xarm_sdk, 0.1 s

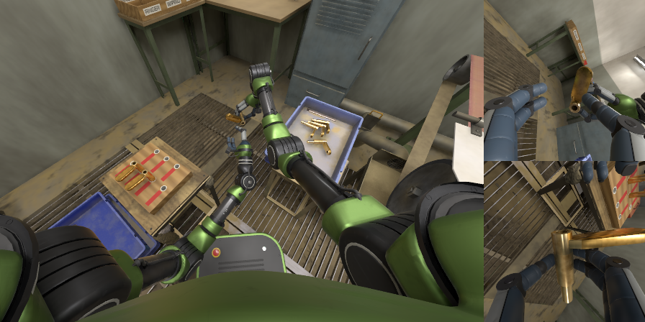R 734 -47 696, -5 58 -82, -19 80 57, 21, tips 0 -20 145, 12 18 146, -12 18 146. L 610 -5 705, 95 30 -11, 25 -47 84, 51, tips 0 34 145, 12 -33 146, -12 -33 146. Base. Head -4 58. Camera 103 -5 1283, 53 -4 -85, -7 -100 0
right.set_servo_cartesian([734.0, -46.6, 695.9, 144.9, 4.1, -169.4])
right.set_gripper_position(141)
right.move_thumb(0.0, -19.8, 144.7)
right.move_index(11.5, 18.4, 145.6)
right.move_middle(-11.5, 18.0, 146.0)
left.set_servo_cartesian([610.1, -5.2, 704.8, 97.6, -31.7, 103.6])
left.set_gripper_position(342)
left.move_thumb(0.0, 34.4, 144.9)
left.move_index(11.5, -33.4, 146.2)
left.move_middle(-11.5, -33.4, 146.3)
base.move(0.0, 0.0, 0.0)
head.move(-4.0, 58.0)

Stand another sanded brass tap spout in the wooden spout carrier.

right.set_servo_cartesian([715.9, -11.3, 682.5, 149.0, -4.2, -162.4])
right.set_gripper_position(39)
right.move_thumb(0.0, -2.2, 137.6)
right.move_index(11.5, 4.9, 140.4)
right.move_middle(-11.5, 4.7, 140.8)
left.set_servo_cartesian([609.9, -5.2, 704.9, 97.7, -31.6, 103.5])
left.set_gripper_position(343)
left.move_thumb(0.0, 34.6, 144.9)
left.move_index(11.5, -33.7, 146.2)
left.move_middle(-11.5, -33.1, 146.2)
head.move(-4.1, 58.0)
